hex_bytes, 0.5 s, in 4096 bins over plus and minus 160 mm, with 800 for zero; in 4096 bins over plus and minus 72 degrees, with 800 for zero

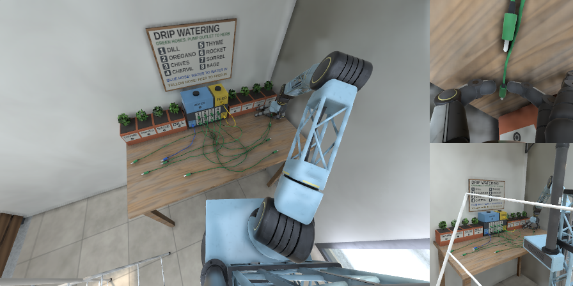R 454 802 846, -1 98 21, -95 -7 29, 19, tips 0 -22 156, 30 125 157, 0 20 160, -30 125 157. Base. Head -2 54. Camera 1605, 0 81 59, 100 0 0

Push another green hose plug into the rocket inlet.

800800800800800800F8080083180180080080080079E7FD800800800800800800800800
